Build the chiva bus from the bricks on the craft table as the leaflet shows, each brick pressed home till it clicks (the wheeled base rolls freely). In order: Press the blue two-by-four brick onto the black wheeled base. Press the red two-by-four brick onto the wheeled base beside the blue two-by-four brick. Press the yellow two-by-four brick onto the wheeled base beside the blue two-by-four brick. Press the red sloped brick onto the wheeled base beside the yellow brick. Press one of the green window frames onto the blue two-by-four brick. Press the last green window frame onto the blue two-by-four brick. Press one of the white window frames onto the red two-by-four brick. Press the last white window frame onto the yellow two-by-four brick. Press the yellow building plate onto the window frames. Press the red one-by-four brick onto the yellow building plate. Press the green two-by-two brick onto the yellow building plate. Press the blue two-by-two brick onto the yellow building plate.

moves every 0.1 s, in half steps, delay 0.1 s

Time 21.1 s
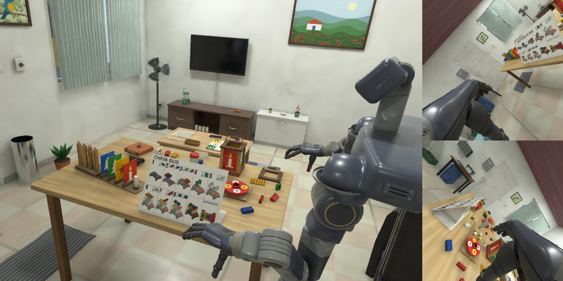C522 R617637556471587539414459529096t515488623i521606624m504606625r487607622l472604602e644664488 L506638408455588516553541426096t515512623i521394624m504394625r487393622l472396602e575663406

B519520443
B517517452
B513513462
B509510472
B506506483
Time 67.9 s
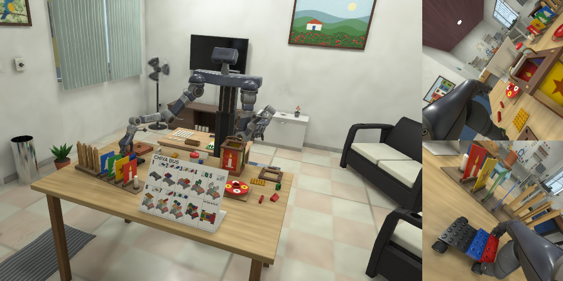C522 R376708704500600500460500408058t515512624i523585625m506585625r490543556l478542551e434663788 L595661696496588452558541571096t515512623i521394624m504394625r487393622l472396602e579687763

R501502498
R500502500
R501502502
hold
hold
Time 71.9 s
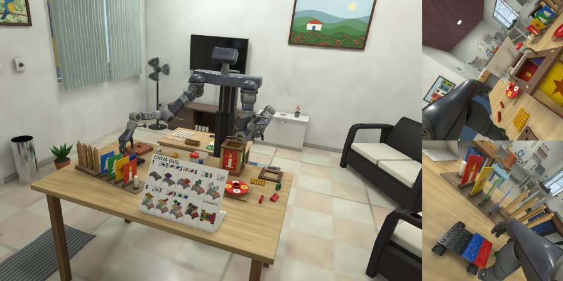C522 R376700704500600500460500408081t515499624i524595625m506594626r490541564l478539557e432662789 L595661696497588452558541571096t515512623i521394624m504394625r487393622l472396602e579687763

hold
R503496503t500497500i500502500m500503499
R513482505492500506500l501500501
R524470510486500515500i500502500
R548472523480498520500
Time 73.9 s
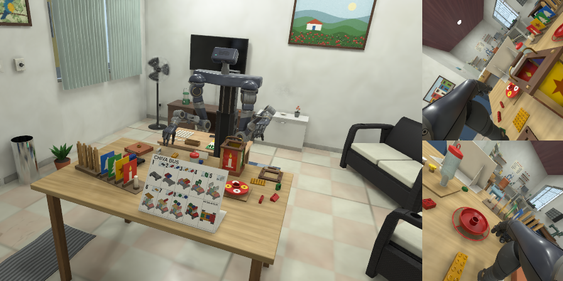C522 R446695730491598482463480409086t515496624i524597625m506597625r490541566l479539560e503684816 L595661696496588452558541571096t515512623i521394624m504394625r487393622l472396602e579686763

R542552515526500486500
R519552507517500492500
R505538503509500496500
R501522502
R499510502
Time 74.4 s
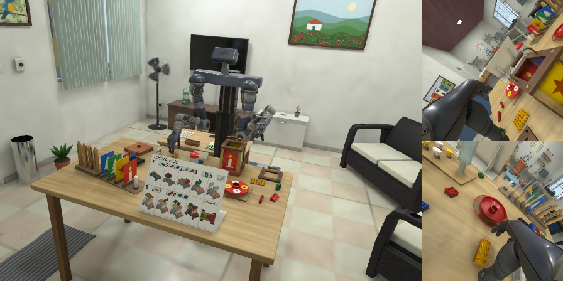C522 R455707734500600500462500407086t515496624i524597625m506597625r490541566l479539560e503684817 L596661696496588452558541571096t515512623i521394624m504394625r487393622l472396602e579686763

hold
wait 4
R498500501
hold
hold
hold
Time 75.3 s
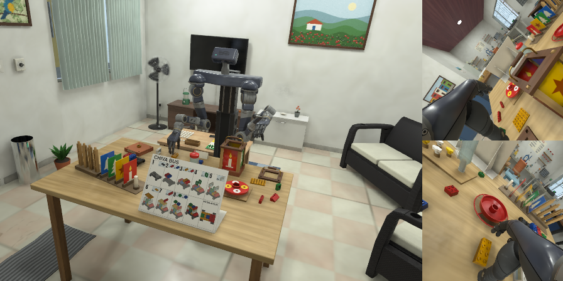C522 R454708734500600500462500407086t515496624i524597625m506597625r490541566l479539560e503684818 L596661696496588452558541571096t515512623i521394624m504394625r487393622l472396602e579686763

R500512500500490500500t500502500i500498500m500498500
R498524499500482500500
R498530501500486500500
R499530502
R499526502
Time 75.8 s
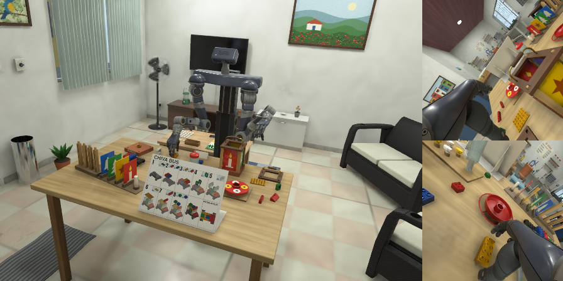C522 R454714733500600501471501404082t515498624i524595625m506595625r490541566l479539560e503684817 L596661696496588452558541571096t515512623i521394624m504394625r487393622l472396602e579686763

R499520502
hold
hold
hold
R501500502
hold
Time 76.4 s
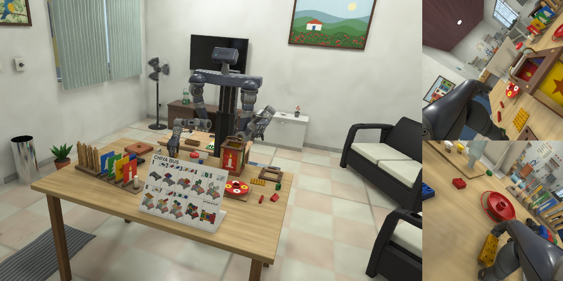C522 R454717733500600500471500404082t515498624i524595625m506595625r490541566l479539560e505684818 L596661696496588452558541571096t515512623i521394624m504394625r487393622l472396602e579686763

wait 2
Rt500506500i500494500m500494500
hold
Rt500506500i500494500
Rt500506500i500494500m501495500
Rt500506500i500494500m501495500
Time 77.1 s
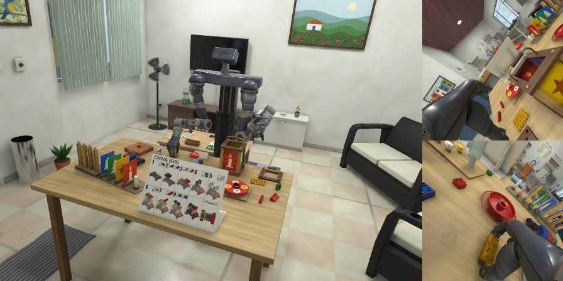C522 R454717733500600500471500404071t515504624i524589625m506590625r490541566l479539560e505684818 L596661696496588452558541571096t515512623i521394624m504394625r487393622l472396602e579686763

Rt500506500i500494500m500495500
Rt500505500i500494500m500495500
Rt499500500i500499500m500495500
Rt500502500m500500501
Rt500512500i499496500m500497500r500500498l500500499
Rt501521499i499491500m500493499r500500497l500500497
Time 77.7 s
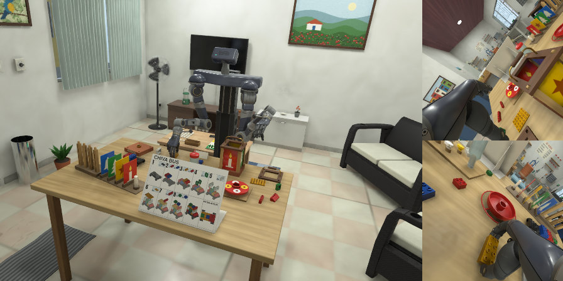C522 R454717733500600500471500404061t515507624i524584625m507584625r490541566l479539560e505684818 L596661696496588452558541571096t515512623i521394624m504394625r487393622l472396602e579686763

Rt502526497i499488499m500489498
R499492502t502524497i499487499r500500497
R499482502i499486499m499488498r500500497l501501498
R500466500l501501498
R500448500r500500497l501501498
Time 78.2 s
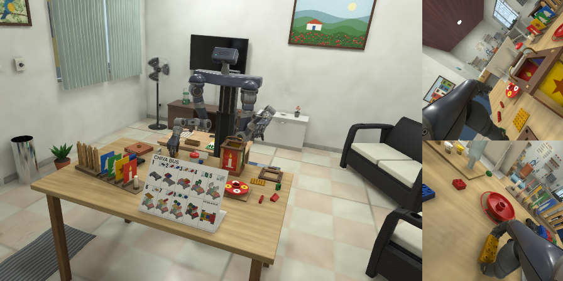C522 R454716733500600500471500404058t515510625i524583625m507584625r490541562l479540557e504684818 L596661696496588452558541571096t515512623i521394624m504394625r487393622l472396602e579686763

R499442502496500501500t502524497l500500498
R499444504486502505500
R493442502477502508500t502525496r500501497l500500498e531494500
R481434495472502511500e528494497
R465440485468504512500
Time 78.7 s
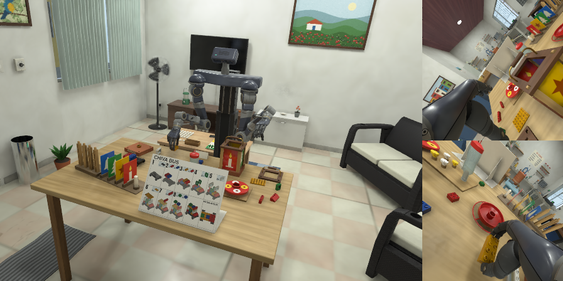C522 R453701733496600491470490405058t515510625i524583625m506583625r490541559l479540554e504684818 L595661696496588452558541571096t515512623i521394624m504394625r487393622l472396602e579687763

R447458474467504516500r499501498l500501498
R438478469468502519500
R434492466470502519500
R427498464478506515500
R418500458489506510500
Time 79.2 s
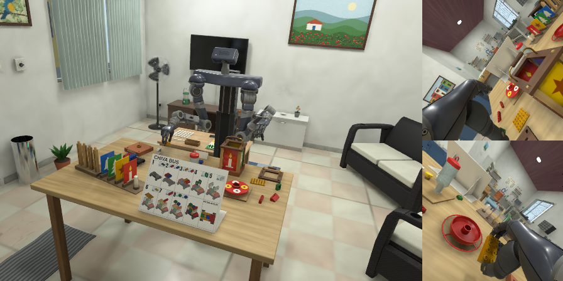C522 R438690724481591463472459413058t515510624i524583625m506584625r490542556l478541551e504684816 L596661696496588452558541571096t515512623i521394624m504394625r487393622l472396602e579686763

R414498450498504506500
R412498450506504502500
R418500451514504493500
R423498455522504487500
R427498456529504483500
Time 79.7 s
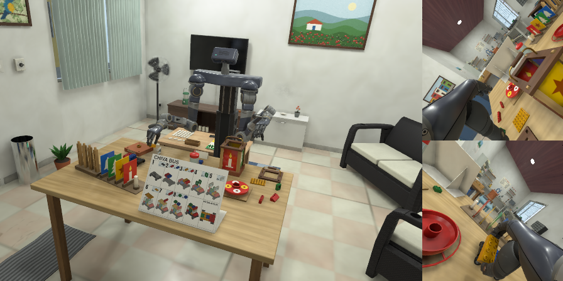C522 R415691711477591465469459414058t515510624i524583625m506584625r490542556l478541551e472686811 L595661696496588452558541571096t515512623i521394624m504394625r487393622l472396602e579686763

R428500458530504481500
R430506459528504480500e390434438
R434516460528504480500
R448528470523504483500
R469538484516502488500
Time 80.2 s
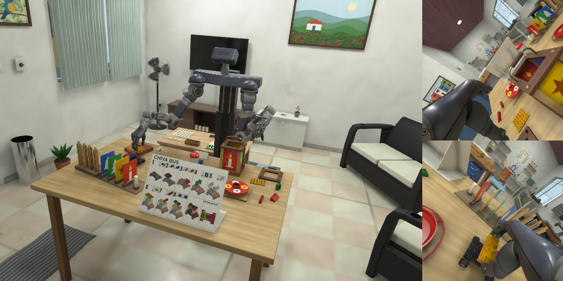C522 R395693700494600492462491408058t515510624i524583625m506584625r490542556l478541551e439670794 L595661696496588452558541571096t515512623i521394624m504394625r487393622l472396602e579687763

R487538495508500494500t501524497r500501500
R498526499
R501512502
R502504501
hold
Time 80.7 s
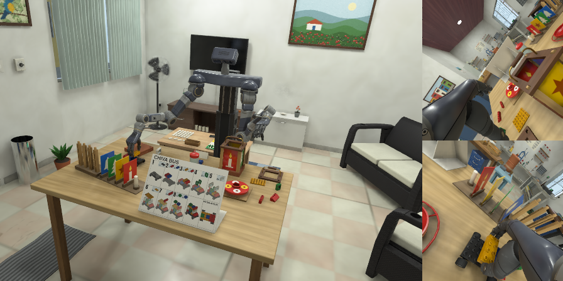C522 R391701698501600500461500408058t515510625i524583625m506583625r490543556l478541551e436666789 L595661696497588452558541571096t515512623i521394624m504394625r487393622l472396602e579687763

hold
R501498502
hold
hold
R503498503
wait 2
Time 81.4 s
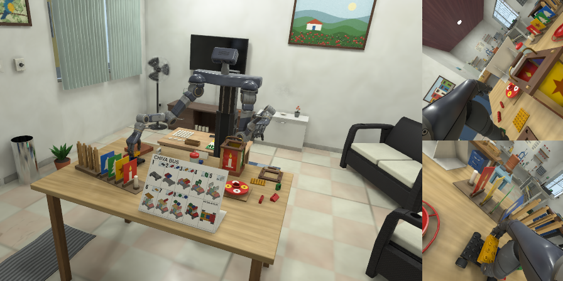C522 R391702698500600500461500408058t515510625i524583625m506583625r490543556l478541551e436666789 L595661696496588452558541571096t515512623i521394624m504394625r487393622l472396602e579687763

R501498502
hold
R501500502
R504508501500502500500
R504514499502504501500
R504518499
R502518501
R502516501
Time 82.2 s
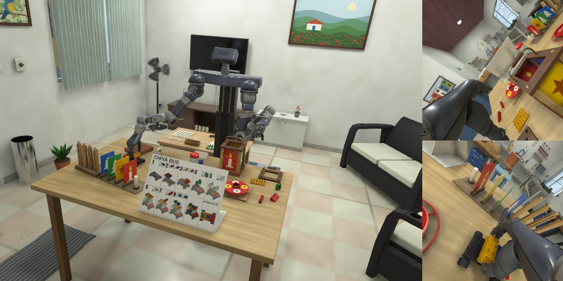C522 R391704698500600501459501409058t515510625i524583625m506583625r490543556l478541551e437667789 L595661696496588452558541571096t515512623i521394624m504394625r487393622l472396602e579687763

R502510501
R499504502
R499500502
hold
hold
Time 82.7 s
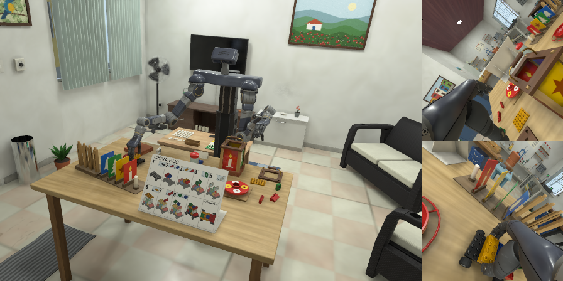C522 R391707698500600501459501409058t515510625i524583625m506583625r490543556l478541551e438667789 L595661696496588452558541571096t515512623i521394624m504394625r487393622l472396602e579687763

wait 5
R502498501
hold
hold
hold
R499498502
R498500501498500499500
R498500501
R499502502
R501502504
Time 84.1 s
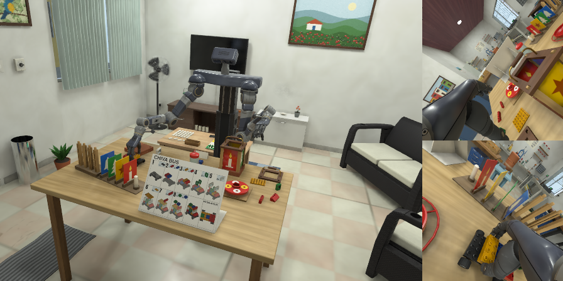C522 R391708698500600500459500409058t515510625i524583625m506583625r490543556l478541551e438667789 L595661696496588452558541571096t515512623i521394624m504394625r487393622l472396602e579687763

hold
R502500501
R501500498
R502500501
R503500503
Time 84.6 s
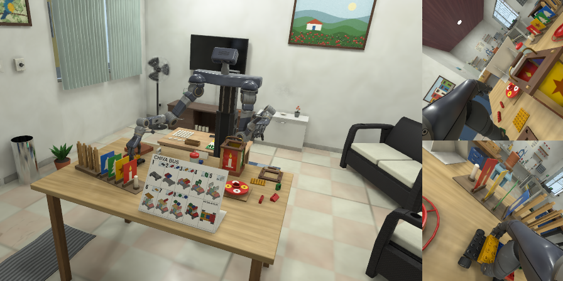C522 R391708698500600500459500409058t515510625i524583625m506583625r490543556l478541551e438667789 L595661696496588452558541571096t515512623i521394624m504394625r487393622l472396602e579687763

R501500502
R500502500
hold
R501502502
hold
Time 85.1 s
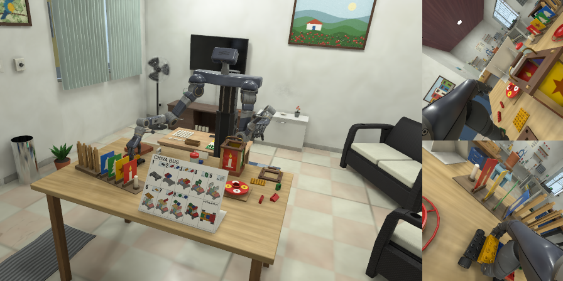C522 R391708698500600500459500409058t515510625i524583626m506583625r490543556l478541551e438667789 L596661696496588452558541571096t515512623i521394624m504394625r487393622l472396602e579687763

hold
R501506502t502537492i499481498m500483496
R501510502t503545487i498477496m500479494
R501514502t503546487i498476496m500478494
R501518502
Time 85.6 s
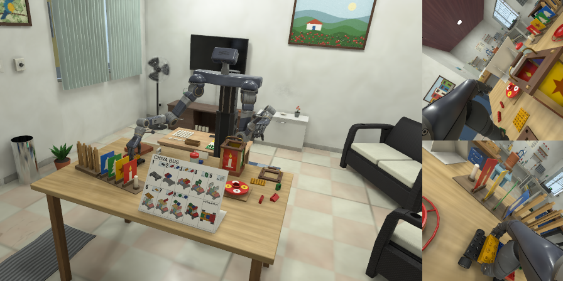C522 R391709698500600500459500409057t515510624i524582625m506583625r490543556l478541551e438667789 L596661696496588452558541571096t515512623i521394624m504394625r487393622l472396602e579687763

R501522502t504546486m499478494
R501526502
R501530502
R501532502
R501530502
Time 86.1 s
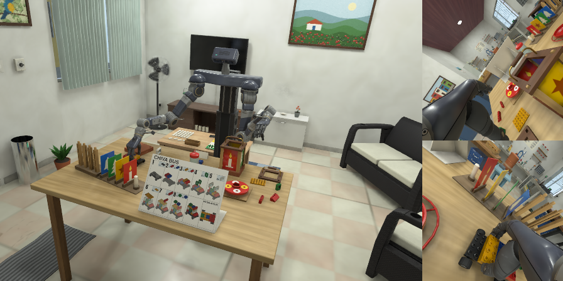C522 R391710698500600499459499409057t515510624i523582625m506582625r490543556l478541551e438667789 L596661696496588452558541571096t515512623i521394624m504394625r487393622l472396602e579687763

hold
hold
hold
R501532502
R501534502
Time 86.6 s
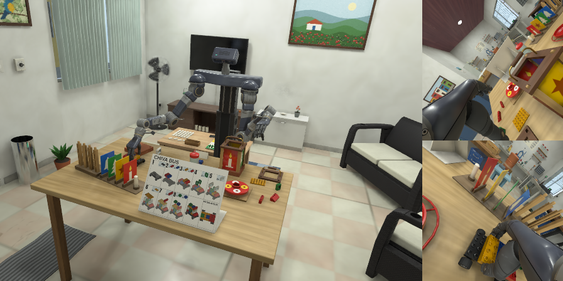C522 R391710697500600499459499409057t515510624i523582625m506582625r490543556l478541551e438667789 L596661696496588452558541571096t515512623i521394624m504394625r487393622l472396602e579687763

hold
R503534505
hold
hold
R501516504t502525497i499488499m500489498
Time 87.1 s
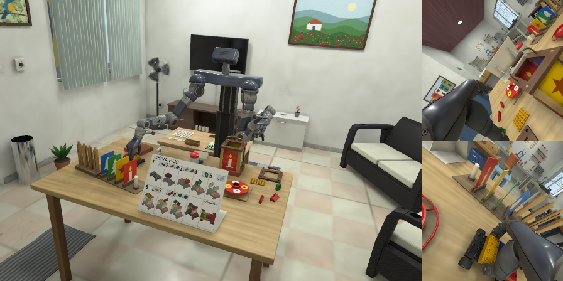C522 R391710697499600499459498409057t514509624i523581625m506581624r490543556l478541551e439668789 L596661696496588452558541571096t515512623i521394624m504394625r487393622l472396602e579687763

R501504504t500501500i500500501m500499500
R501502504t500498500i500501500m500501500
Rt500498500i500503500m500503500
R503500505t500497500i500503500m500503500
Rt500493500i500507500m500508501r500499502l500499501
